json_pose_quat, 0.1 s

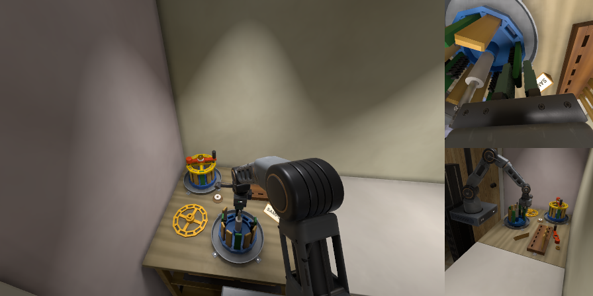R 470 156 137, 0 0 -100, 100 2 0, 18. Base. Camera 27 177 769, 80 10 -59, 12 -99 0
{"arm": {"position": [0.470, 0.156, 0.137], "rotation": [0.000, -0.700, -0.714, 0.001], "gripper": 0.018}, "base": [0.000, 0.000, 0.000]}

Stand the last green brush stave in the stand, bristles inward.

{"arm": {"rotation": [0.000, -0.700, -0.714, 0.000], "gripper": 0.019}}
